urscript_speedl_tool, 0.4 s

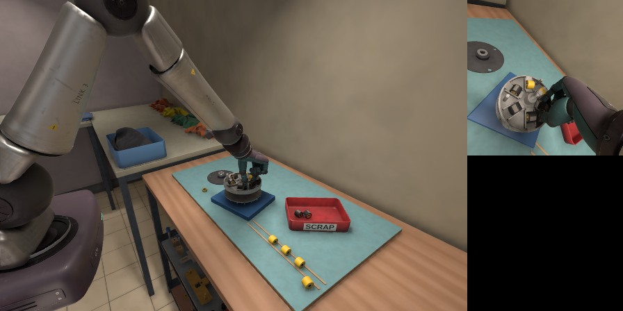R 41 394 680, 0 100 0, 66 0 75, 12, tips 15 28 125, 15 66 126, 7 44 74, -10 40 66, -21 39 59. Base. Camera 502, -1 41 91, 100 3 0

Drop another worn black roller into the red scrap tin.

speedl(in_tool([0.000, 0.000, 0.000, 0.00, 0.00, 0.00]), a=5)
rq_move(255)
set_thumb([0.000, 0.016, -0.003])
set_index([0.001, -0.016, -0.002])
set_middle([0.000, 0.000, 0.000])
set_ring([0.000, 0.000, 0.000])
set_little([0.000, 0.000, 0.000])
set_base([0.000, 0.000, 0.000])
